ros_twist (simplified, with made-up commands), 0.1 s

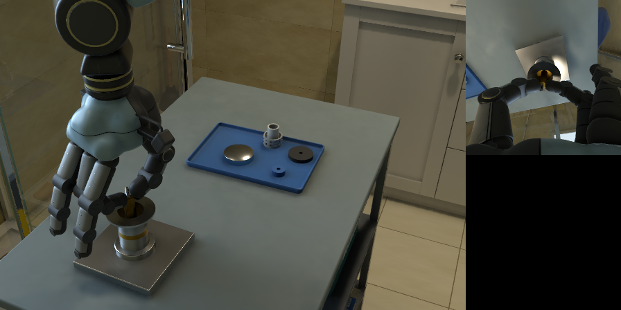R 752 267 954, 0 -3 -100, 22 97 -3, 7, tips 0 -17 159, 30 96 176, 0 13 161, -30 96 176. Camera 290 726 1462, 44 -70 -57, -85 -53 0

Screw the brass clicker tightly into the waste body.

twist: {linear: {x: 0.010, y: 0.001, z: 0.001}, angular: {x: -0.06, y: 0.00, z: -1.88}}
gripper: {position: 0.000}
thumb: {thumb_x: 0.000, thumb_y: 0.000, thumb_z: 0.000}
index: {index_x: 0.000, index_y: 0.000, index_z: 0.000}
middle: {middle_x: 0.000, middle_y: 0.000, middle_z: 0.000}
ring: {ring_x: 0.000, ring_y: 0.000, ring_z: 0.000}
